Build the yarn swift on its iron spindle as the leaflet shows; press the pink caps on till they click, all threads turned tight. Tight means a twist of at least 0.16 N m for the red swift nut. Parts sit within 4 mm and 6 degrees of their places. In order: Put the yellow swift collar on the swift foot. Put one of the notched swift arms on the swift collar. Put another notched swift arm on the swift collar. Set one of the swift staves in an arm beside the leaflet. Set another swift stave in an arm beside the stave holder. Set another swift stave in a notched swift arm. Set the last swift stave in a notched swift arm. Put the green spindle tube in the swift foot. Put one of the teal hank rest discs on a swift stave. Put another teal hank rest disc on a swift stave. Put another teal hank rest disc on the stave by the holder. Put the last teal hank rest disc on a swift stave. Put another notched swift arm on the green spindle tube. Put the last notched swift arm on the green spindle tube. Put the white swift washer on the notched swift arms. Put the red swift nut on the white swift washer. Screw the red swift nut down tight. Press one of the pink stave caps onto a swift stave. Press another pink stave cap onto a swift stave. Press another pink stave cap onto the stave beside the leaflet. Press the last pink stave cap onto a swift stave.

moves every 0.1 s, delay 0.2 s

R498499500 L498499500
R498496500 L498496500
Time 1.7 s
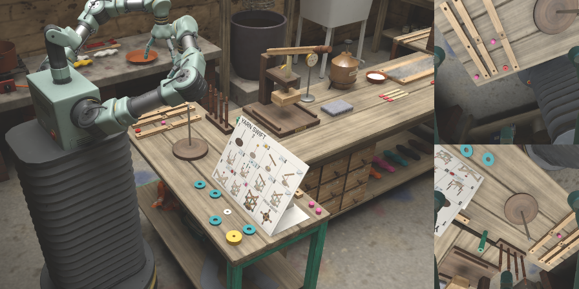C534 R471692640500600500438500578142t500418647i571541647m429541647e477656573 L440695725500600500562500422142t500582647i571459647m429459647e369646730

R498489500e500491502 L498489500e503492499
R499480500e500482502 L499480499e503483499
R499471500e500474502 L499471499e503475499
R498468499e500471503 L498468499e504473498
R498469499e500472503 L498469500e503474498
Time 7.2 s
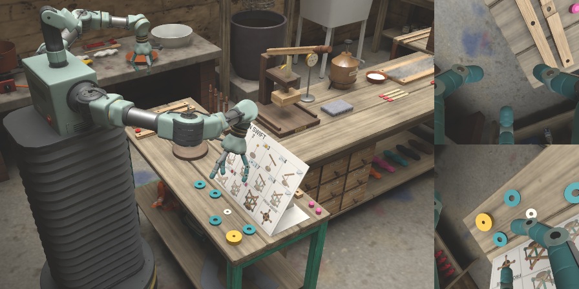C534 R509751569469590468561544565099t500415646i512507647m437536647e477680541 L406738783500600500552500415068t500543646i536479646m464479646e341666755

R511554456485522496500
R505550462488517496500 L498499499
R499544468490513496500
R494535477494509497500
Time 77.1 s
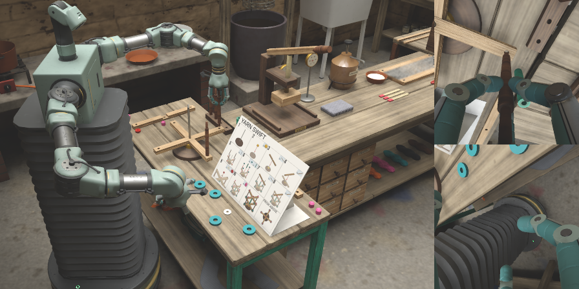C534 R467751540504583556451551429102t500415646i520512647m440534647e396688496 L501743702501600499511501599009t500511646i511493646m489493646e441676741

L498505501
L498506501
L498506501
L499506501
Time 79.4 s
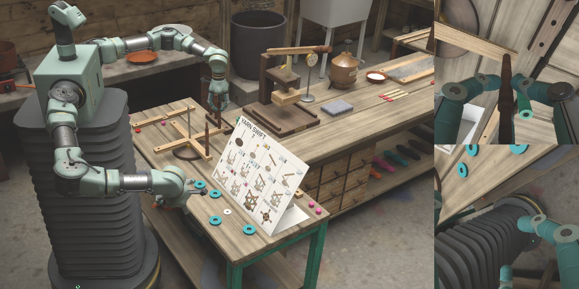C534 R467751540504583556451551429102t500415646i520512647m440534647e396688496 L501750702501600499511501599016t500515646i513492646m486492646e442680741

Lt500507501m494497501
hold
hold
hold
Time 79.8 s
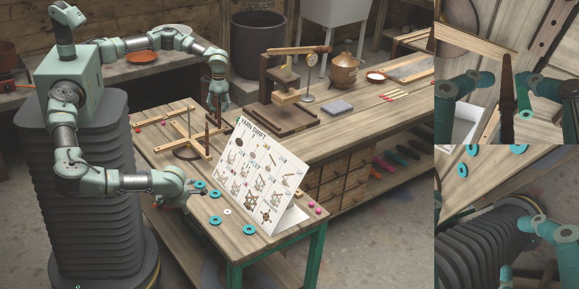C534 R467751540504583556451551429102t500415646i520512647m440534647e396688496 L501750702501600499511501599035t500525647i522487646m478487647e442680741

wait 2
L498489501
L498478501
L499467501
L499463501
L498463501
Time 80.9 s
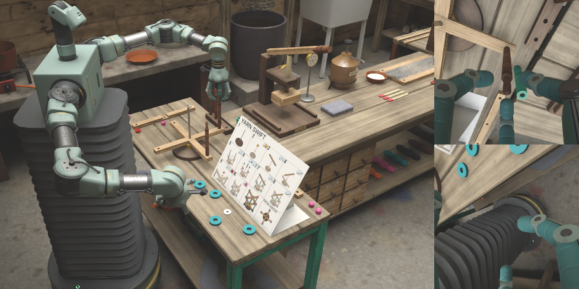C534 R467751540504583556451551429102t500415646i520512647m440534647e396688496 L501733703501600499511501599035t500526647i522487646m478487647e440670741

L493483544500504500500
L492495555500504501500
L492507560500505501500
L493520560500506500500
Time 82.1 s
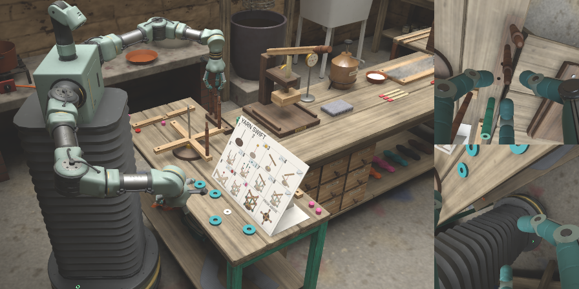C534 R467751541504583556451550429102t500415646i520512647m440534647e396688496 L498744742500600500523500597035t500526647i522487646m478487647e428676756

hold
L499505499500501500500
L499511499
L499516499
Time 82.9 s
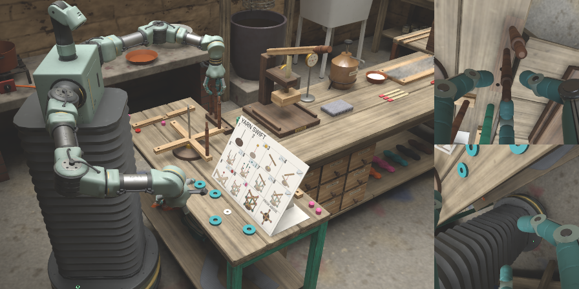C534 R467751541504583556451551429102t500415646i520512647m440534647e396688496 L498752742500600500524500597035t500526647i522487646m478487647e429680756

L499518500
L499514500
L498511500
hold
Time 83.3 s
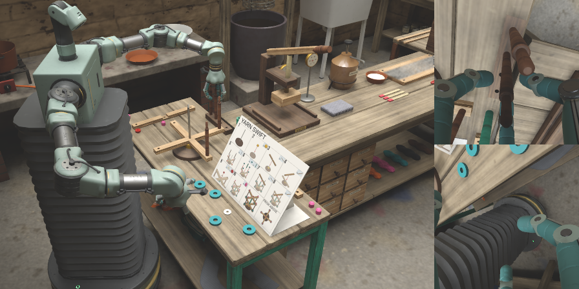C534 R467751541504583556451551429102t500415646i520512647m440534647e396688496 L498759742500600500524500597035t500526647i522487646m478487647e430684755

L498502500
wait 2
Lt500495500i497502500m505502500
hold
Lt500495500i497502501m505503500
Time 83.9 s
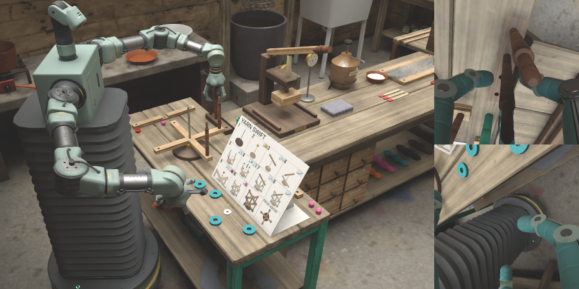C534 R467751541504583556451551429102t500415646i520512647m440534647e396688496 L497760742500600500524500597035t500525647i522487646m478487647e430685755

Lt500495500i496502500m505503500
Lt500495500i496502500m505503500
Lt500495500i495503500m505503500
Lt500495500m505503500
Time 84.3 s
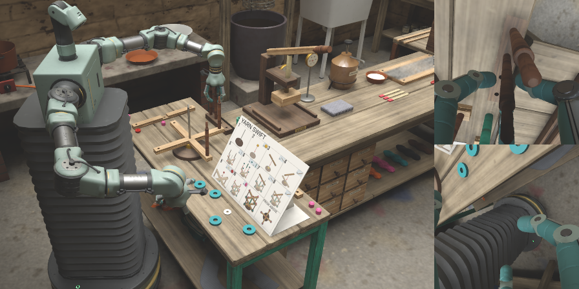C534 R467751541504583556451551429102t500415646i520512647m440534647e396688496 L497760742500600500524500597023t500518647i518490647m484491647e430685755

Lt500495500i496503500m505503500
Lt500495500i495503500m505503500
Lt500494497i492504496m508505495
Lt500484490i479512485m522513484
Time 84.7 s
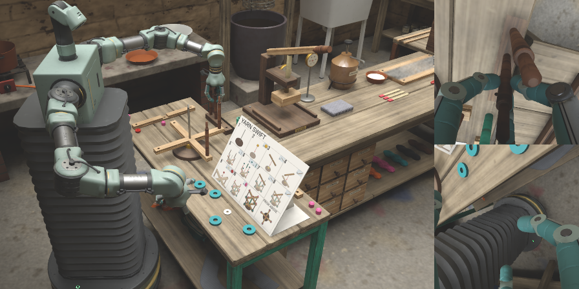C534 R467751541504583556451551429102t500415646i520512647m440534647e396688496 L498760742500600500524500597013t500513647i514492648m488493648e430685755

Lt500474482i468519473m532519471
Lt500472480i466520470m534520468
hold
hold
L499490500
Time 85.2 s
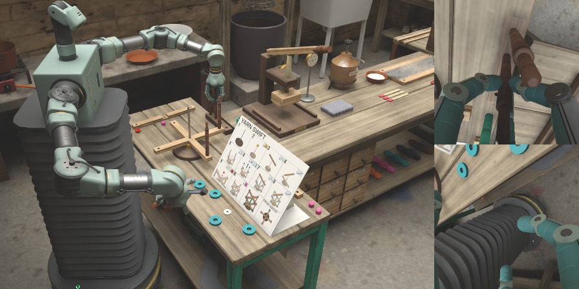C534 R467751541504583556451550429102t500415646i520512647m440534647e396688496 L498760742500600500524500597009t500511646i512493646m490494646e430685755

L499481500
L498472500
L497466499
L495458495
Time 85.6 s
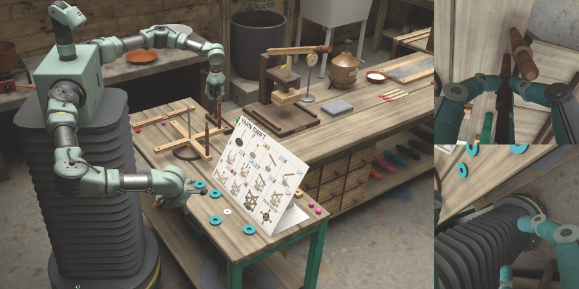C534 R468751541504583556451550429102t500415646i520512647m440534647e396688496 L498757742500600500524500597009t500511645i512493646m490494646e429682756

L492450489500501500500
L486447480
L480448470500501500500
L473454460500502500500
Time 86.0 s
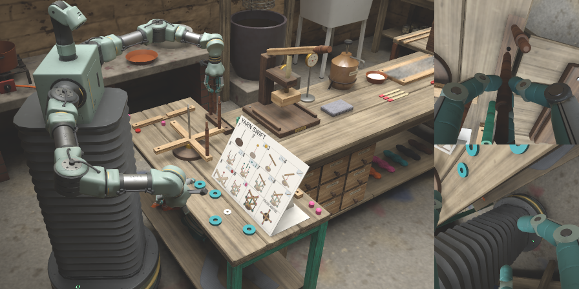C534 R467751541504583556451550429102t500415646i520512647m440534647e396688496 L496742739500600500525500597009t500511645i512493646m490494646e427673758

L467461452
L463471447499502501500
L460479443499502501500e500486497
L458487442499502501500e505492494
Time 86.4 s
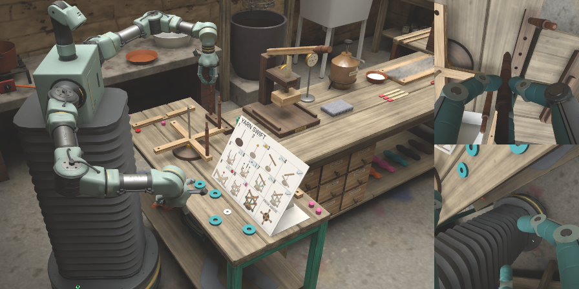C534 R467751541504583556451551429102t500415646i520512647m440534647e396688496 L487727725501600500526499596009t500511645i512493646m490494646e424666759

L457492441499503501500e509495491
L456497442
L456502442499503501500
L455507443499503501500
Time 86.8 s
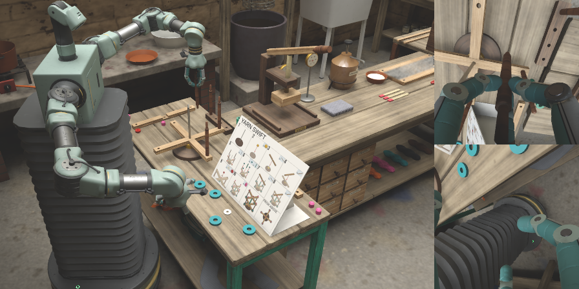C534 R467751540504583556451551429102t500415646i520512647m440534647e396688496 L472722704500600500529500596009t500511645i512493646m490494646e426664757

L454510444499503501500
L453513446499503500500
L453516448
L454520451499502501500
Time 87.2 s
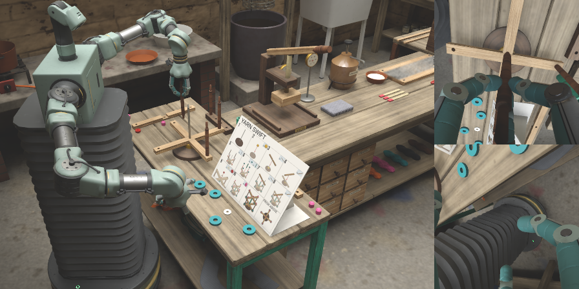C534 R467751540504583556451551429102t500415646i520512647m440534647e397688496 L457725684500600500533500595009t500511645i512493646m490494646e434666749

L456523455499502501500
L461526463499502501500
L468527472
L478526483499501500500
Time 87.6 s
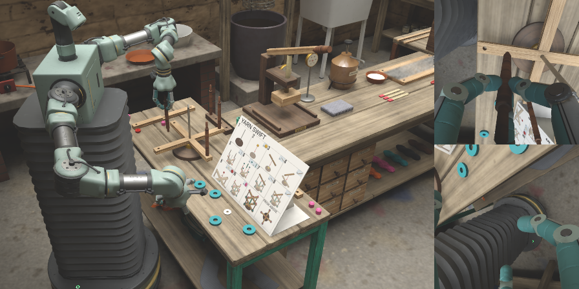C534 R467751540504583556451551429102t500415646i520512647m440534647e397688496 L441732667499600499535501594009t500511645i512493646m490494646e444673736

L488523492
L494515498t500474482
hold
hold
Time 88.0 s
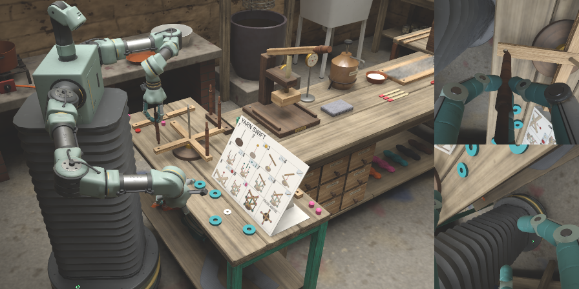C534 R467751540504583556451551429102t500415646i520512647m440534647e397688496 L434742660499600499536501593009t500511645i512493646m490494646e448680730

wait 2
L500501500
L500503500499500500500
L500505501
L500505501499500501500
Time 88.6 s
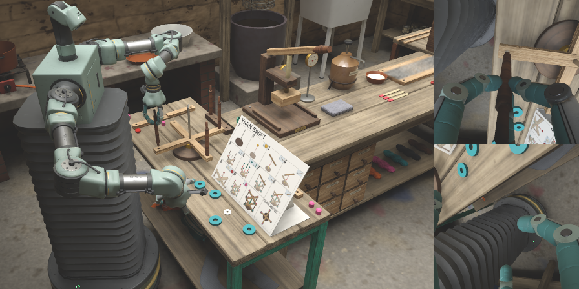C534 R467751540504583556451551429102t500415646i520512647m440534647e396688496 L434743660499600499536502593009t500511645i512493646m490494646e448681730

L500506501
L499506501
L499506501
L499505501
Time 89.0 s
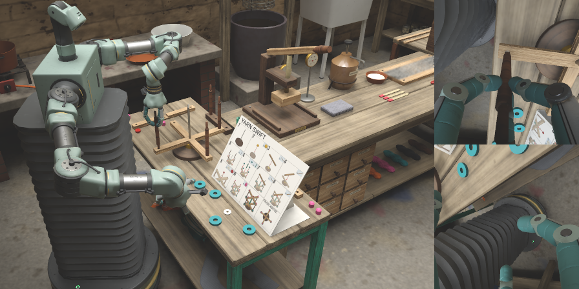C534 R467751540504583556451551429102t500415646i520512647m440534647e397688496 L434745660498600498536503593009t500511645i512493646m490494646e447683730

L499505501
L499506501
L499506501
L499506501
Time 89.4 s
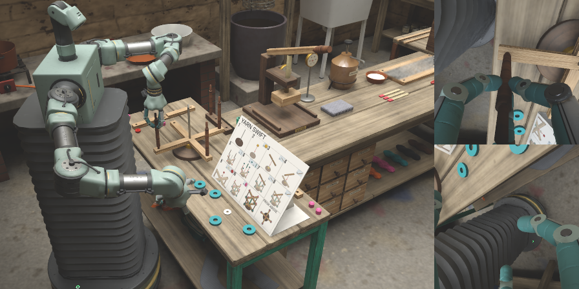C534 R467751540504583556451551429102t500415646i520512647m440534647e397688496 L434748660498600498536503593009t500511645i512493646m490494646e447685730

hold
hold
hold
hold
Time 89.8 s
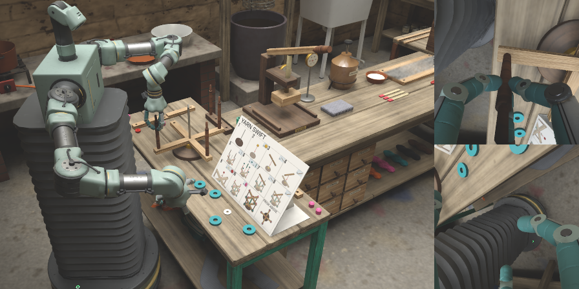C534 R467751540504583556451551429102t500415646i520512647m440534647e397688496 L434750660498600498536503593009t500511645i512493646m490494646e447686730

Lt500486492i481511487m519511487
Lt500501500i499500500m501500500
Lt500501500i501499500m499499500
Lt500502500i502499500m498499500
Lt500503499i502499499m498499499
Lt500508500i506496500m492496500
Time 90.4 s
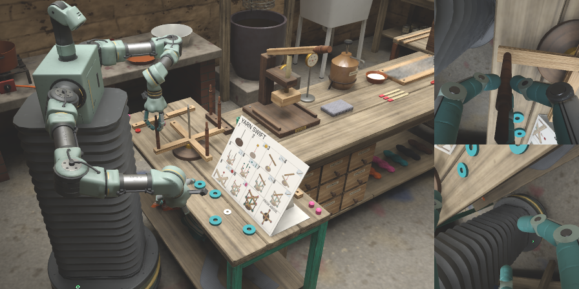C534 R467751540504583556451551429102t500415646i520512647m440534647e397688496 L434750660498600498536503593014t500514646i515491647m488493647e447686730

Lt500511500i509495500m490494500
Li506497500
hold
Lt500502501i501500500m498499500
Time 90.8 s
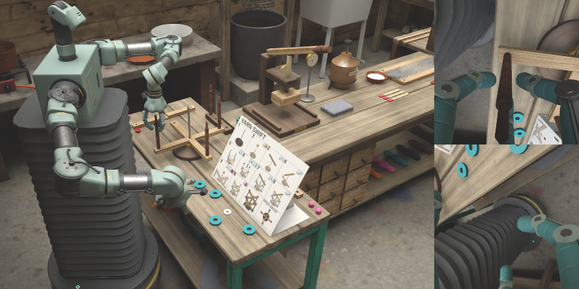C534 R467751540504583556451551429102t500415646i520512647m440534647e397688496 L434750660498600498536503593033t500524646i522487646m479488647e447686730

hold
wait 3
L498488501
L498477501e501483501
L499467501e501475500
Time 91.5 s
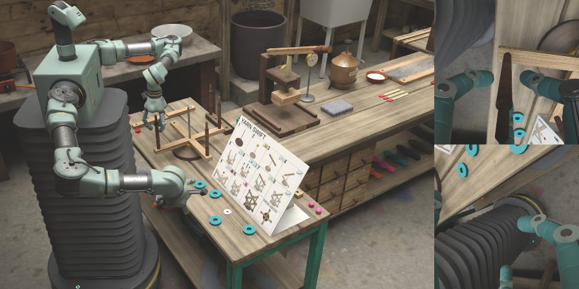C534 R467751540504583556451551429102t500415646i520512647m440534647e397688496 L434749660498600498536503593036t500526647i522487646m478487647e447686730

L499463501e500473501
L499463501e499473501
L499466503e498477503
L502470509e494481510
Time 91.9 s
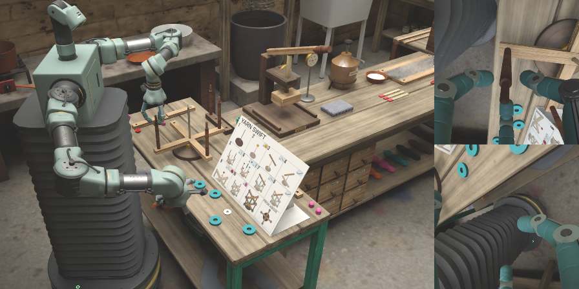C534 R467751540504583556451551429102t500415646i520512647m440534647e397688496 L434737660498600498536503593036t500526647i522487646m478487647e447676731

L508470518e488480519
L515474530e479479532
L521474542e471481540
L527476552500500499500e463482548
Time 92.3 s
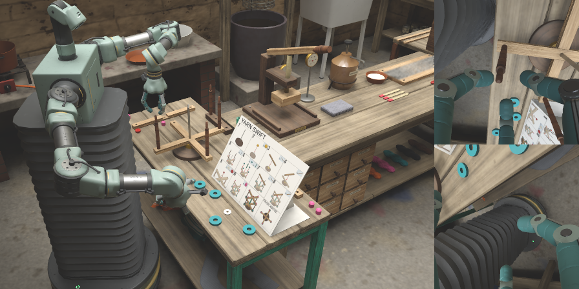C534 R467752540504583556451551429102t500415646i520512647m440534647e397688496 L437727665498600498536503593036t500526647i522487646m478487647e443669737

L531479559
L534485562
L535490564
L536495564501500499500
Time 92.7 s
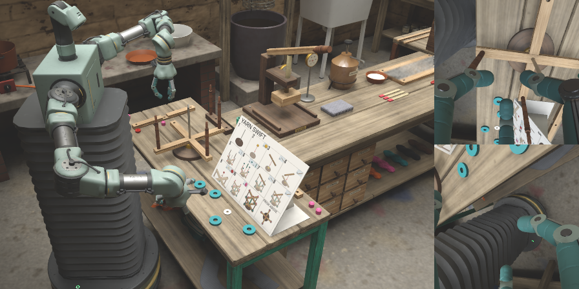C534 R467751541504583556451551429102t500415646i520512647m440534647e397688496 L448720684499600497536503593036t500526647i522487646m478487647e429664754

L537499565
L537503564
L537507564
L537511563502500499500
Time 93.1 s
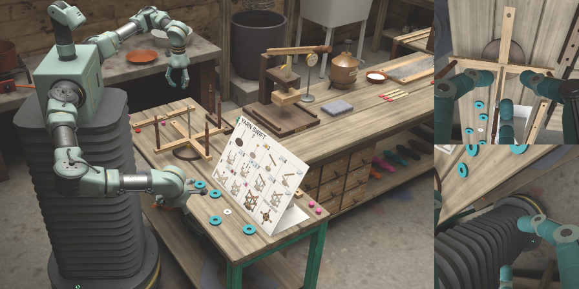C534 R467751540504583556451551429102t500415646i520512647m440534647e397688496 L461719707499600497536503593036t500526647i522487646m478487647e418664764

L537515562
L537520560
L536524559
L535528556
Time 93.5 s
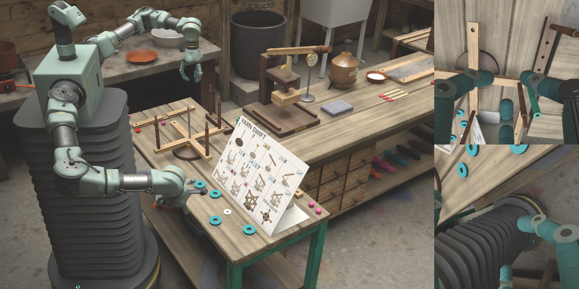C534 R467751541504583556451551429102t500415646i520512647m440534647e397688496 L475724729499600499536502593036t500526647i522487646m478487647e415667766

L533531552
L528533543
L522532533501501498500
L514529520
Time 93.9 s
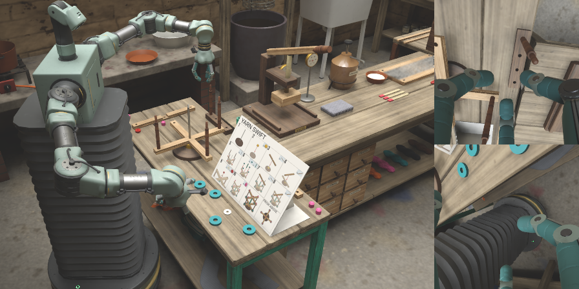C534 R467751541504583556451550429102t500415646i520512647m440534647e397688496 L487735747499600499536502593036t500526647i522487646m478487647e418671764

L507523510
L502515504
hold
hold
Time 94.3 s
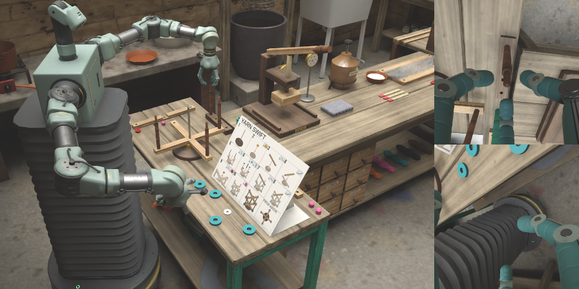C534 R467751541504583556451550429102t500415646i520512647m440534647e396688496 L491744753500600499537501593036t500526647i522487646m478487647e421676763

hold
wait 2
L498504499501499501500
L498510499
L498516499
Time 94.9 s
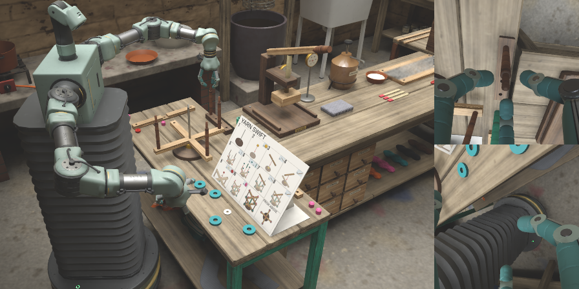C534 R467751541504583556451550429102t500415646i520512647m440534647e396688496 L491745753501600500537500593036t500526647i522487646m478487647e421677763

L499518499
L499519500
L499520500
L498519500
